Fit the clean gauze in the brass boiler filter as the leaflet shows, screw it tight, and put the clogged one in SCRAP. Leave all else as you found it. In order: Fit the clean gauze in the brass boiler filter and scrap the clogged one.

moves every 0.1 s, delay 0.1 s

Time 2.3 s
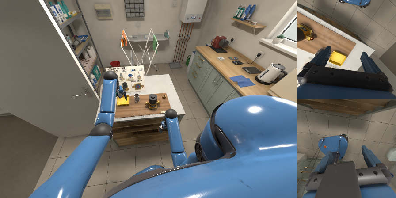C550 R536696334500600500590500543094e546655256 L444649369500600500410500457094e446616293

hold
B502499496
B506497484
B512493469
R501501502 B517490456
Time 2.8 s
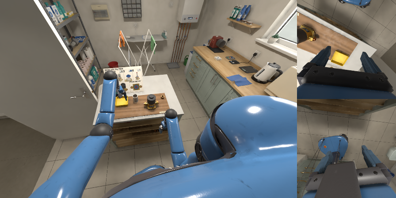C549 R537696334500600500590500543094e546656257 L444649369500600501410500457094e445616293

B521487445
B524485436
B526484431
B526484430
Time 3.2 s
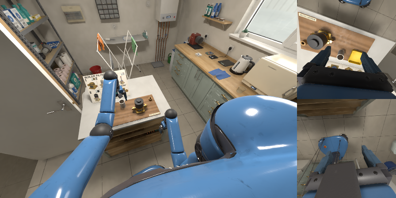C550 R536696333500600500590500543094e546655256 L444650369500600500410500457094e446616292

B525484432
B523485437
B520488446
B515491459
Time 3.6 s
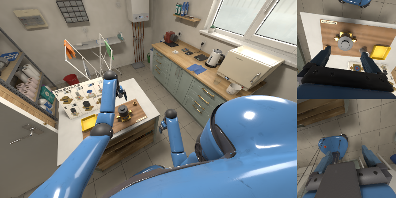C550 R536696333500600500590500543094e545655255 L444650369500600500410500457094e444616290

B510494473
B505498488
hold
L498498496
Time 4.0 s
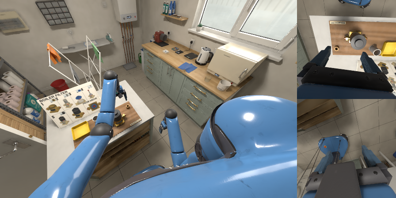C550 R536696333500600500590500543094e545655255 L444650368500600500410500457094e445616292

hold
hold
hold
L498509500500508500500
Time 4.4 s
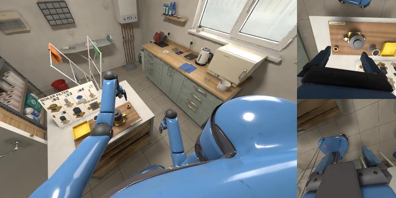C550 R536696334500600500590500543094e546655257 L444649369500600500410500457094e446616293

L492519497500516500500
L486529493500518500500
L482537491500519500500
L480541491500519500500
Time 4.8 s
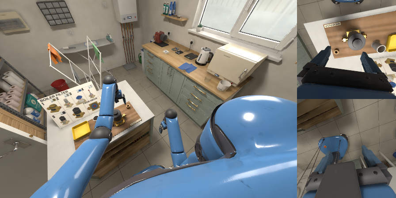C550 R536696333500600500590500543094e546655256 L440659367500600500402500478094e444620290

L479539491500518500500
L481529493500518500500
L485518494500517500500
L492507496500511500500
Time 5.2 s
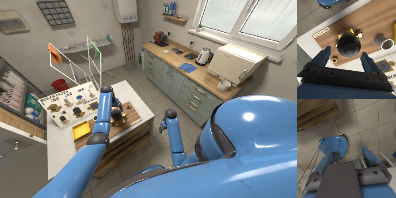C550 R536696333500600500590500543094e546655256 L430675363500600500400500509094e440626284

hold
hold
L500500500
hold
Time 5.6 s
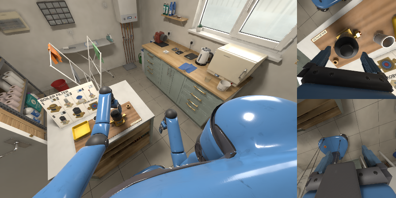C550 R536696334500600500590500543094e546655256 L430675363500600500401500513094e439626284

L500501500500501500500
L500506499500508501500
L500512497501515501500
L500519498501518500500
L500524499500518500500
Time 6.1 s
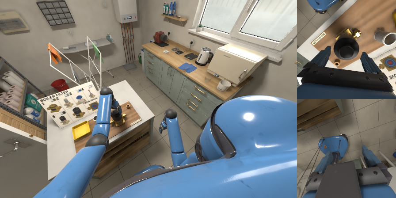C550 R536696333500600500590500543094e546655256 L430678362499600500403499524094e440628283

L500525500500518500500
L500522500500518500500
L500516500500518500500
L500511500500517500500
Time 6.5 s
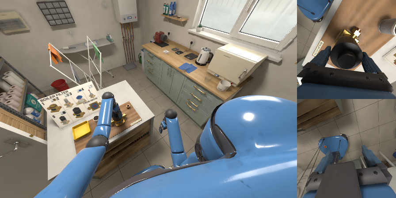C550 R536696333500600500590500543094e546655256 L430690362500600500415500553094e440628283

L500506500500510500500
hold
hold
L500499500500500500460
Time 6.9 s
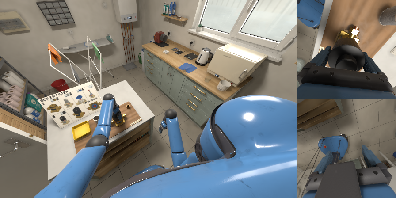C550 R536696334500600500590500543094e546655256 L430692362500600500423500563094e440628283

L500500500500500500460
L500500500500500500460
hold
L500499500501500500460
L500499500501500500490
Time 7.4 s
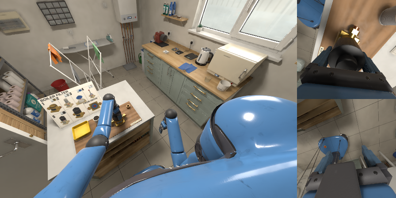C550 R536696334500600500590500543094e546655256 L430692362500600500423500563087e440628283

L500499500500500500490
L500499500500500500490
hold
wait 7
L500498499500478500500
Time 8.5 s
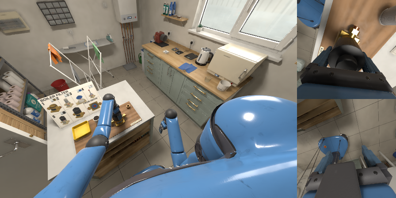C550 R536696333500600500590500543094e546655256 L430692362500600500423500563087e440628283

L500498499500455500500
L500498499500446500500
L500498499500446500500
L500498499500446500500
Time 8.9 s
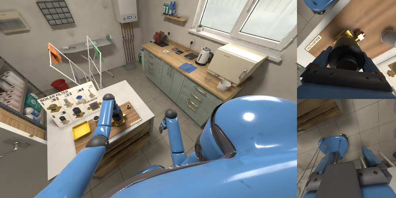C550 R536696333500600500590500543094e546655256 L430692362500600500401500515087e440628282

L500498499500446500500
L500498499500447500500
L500498499500447500500
L500498500500447500500
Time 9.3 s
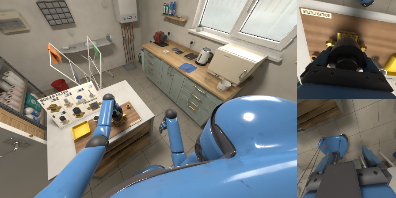C550 R536696333500600500590500543094e546655256 L430692362500600500428500431087e440628283

L500498500500447500500
L500498500500447501500
L500498500500447501500
L500498500500447500500
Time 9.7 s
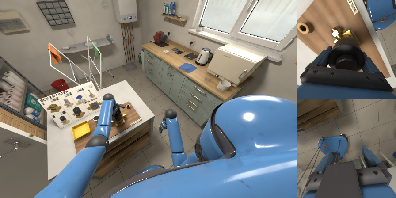C550 R536696334500600500590500543094e546655256 L430692362500600500500500400087e440628283

L500498500500446500500
L500498500500446500500
L500498500500447500500
L500498500500447500500
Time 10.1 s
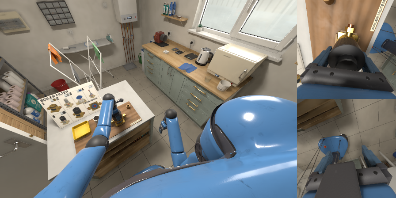C550 R536696333500600500590500543094e546655256 L430692362500600500566500425087e440628283

L500498500500450500510
L500498500500468500500
L500498500500488500500
L500500499500497500500
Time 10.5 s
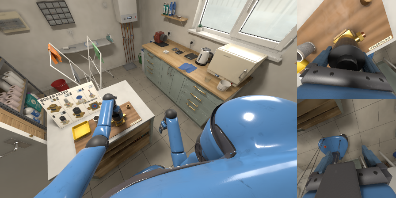C550 R536696333500600500590500543094e546655256 L430691362500600500598500482094e440628283

L500501499500503500500
L500500499500523500500
L500500500500543500500
L501500500500551500500
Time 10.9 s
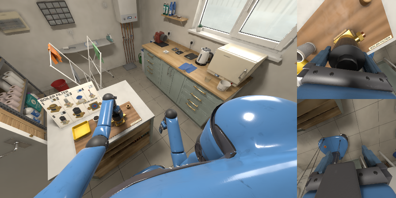C550 R536696334500600500590500543094e546655256 L430691362500600500596500470094e440628283

L501500500500552500500
L500500499500553500500
L500500499500553501500
L500500500500552501500
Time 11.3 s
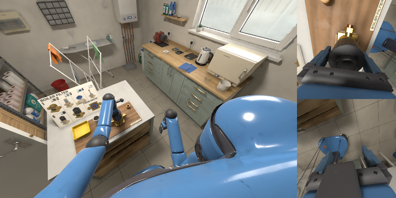C550 R536696333500600500590500543094e546655256 L430691362500600500546500411094e440628283

L500500500499552500500
L500499500499553500500
L500499500500553500500
L500500500500553500500
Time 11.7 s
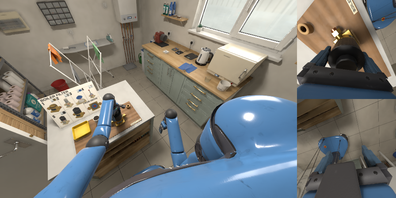C550 R536696333500600500590500543094e546655256 L430691362499600500459500409094e440628283

L500500499500553500500
L500499499500552500500
L500500500500552500500
L500500500499553500500
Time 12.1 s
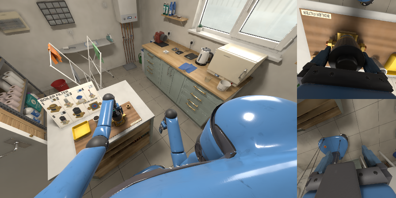C550 R536696334500600500590500543094e546655256 L430691362500600501406500466094e440628283

L500500500499553500500
L500499500500553500500
L500499500501553500500
L500500500500552500500
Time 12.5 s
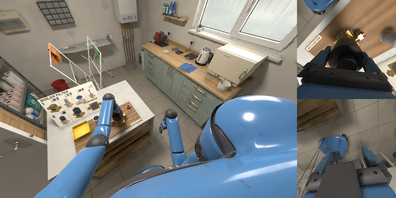C550 R536696333500600500590500543094e546655256 L430691362500600500410500544094e440628283

L500500499500552501500
L500499500500553501500
L500500500500553500500
L500500500500552500500
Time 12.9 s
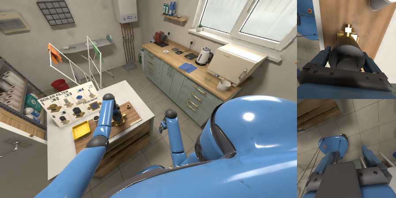C550 R536696334500600500590500543094e546655256 L430691362499600500460499592094e440628283

L500500499500552500500
L500499500500553500500
L500500500500550500460
L500500500500531500460
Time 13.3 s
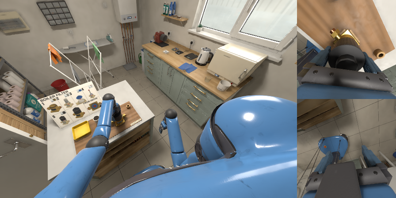C550 R536696334500600500590500543094e546655256 L430691362500600500547500588094e440628283

L500500500500512500460
L500499500
L500499499500500500460
L500499500500500500490
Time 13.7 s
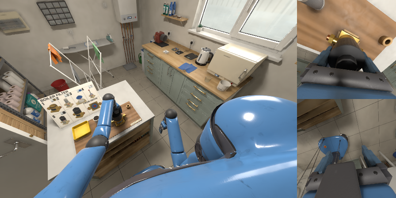C550 R536696333500600500590500543094e546655256 L430691362500600500563500578087e440628283

L500499500500500500490
L500499500500500501490
hold
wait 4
L500499499500477500500
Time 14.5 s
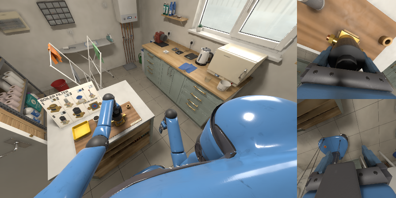C550 R536696333500600500590500543094e546655256 L430691362500600500563500578087e440628283

L500499499500455500500
L500499500500448500500
L500499500500448500500
L500499500500448500500
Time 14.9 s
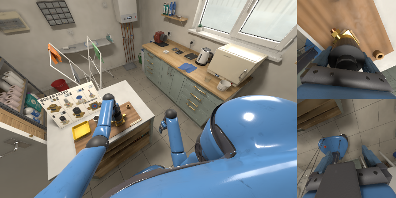C550 R536696333500600500590500543094e546655256 L430691362500600500515500599087e440628282

L500499500500447500500
L500499500500447500500
L500499500500447500500
L500499500500447500500
